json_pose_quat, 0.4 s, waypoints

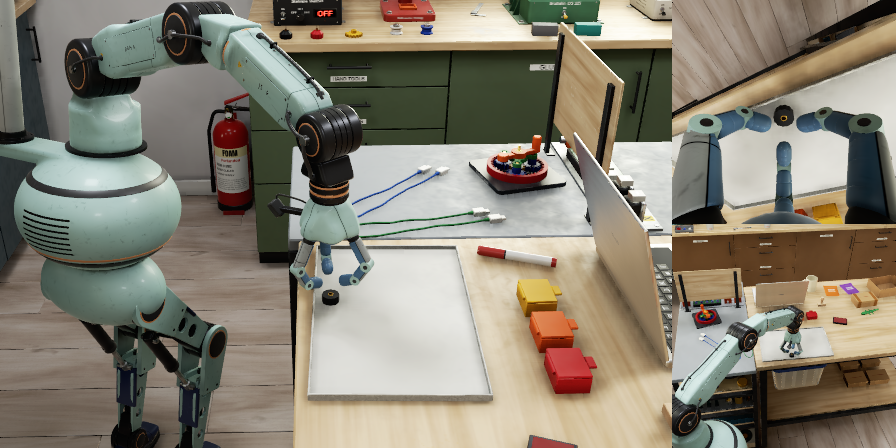R -307 -632 920, -1 0 -100, 88 -47 -1, 31, tips 0 -24 132, 21 12 131, -20 12 131. Base. Camera -1291 -1092 1621, 80 36 -48, 41 -91 0
{"arm": {"position": [-0.307, -0.632, 0.920], "rotation": [0.001, -0.857, -0.515, 0.004], "gripper": 0.031, "thumb": [0.000, -0.024, 0.132], "index": [0.021, 0.012, 0.131], "middle": [-0.020, 0.012, 0.131]}, "base": [0.000, 0.000, 0.000]}

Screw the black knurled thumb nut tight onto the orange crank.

{"arm": {"position": [-0.302, -0.635, 0.893], "rotation": [0.001, -0.857, -0.515, 0.005], "gripper": 0.029, "thumb": [0.000, -0.025, 0.132], "index": [0.021, 0.012, 0.132], "middle": [-0.021, 0.012, 0.132]}}
